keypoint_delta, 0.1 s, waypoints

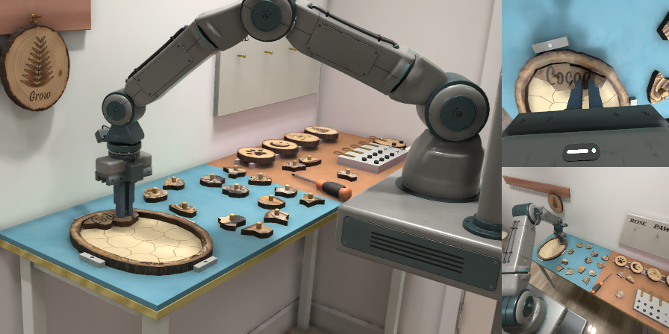R -236 519 1284, 0 100 0, 68 0 74, 9. Base. Camera 1331, 2 30 95, 100 -6 0

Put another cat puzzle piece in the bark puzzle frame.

R496500501507499506495500493 B500500500
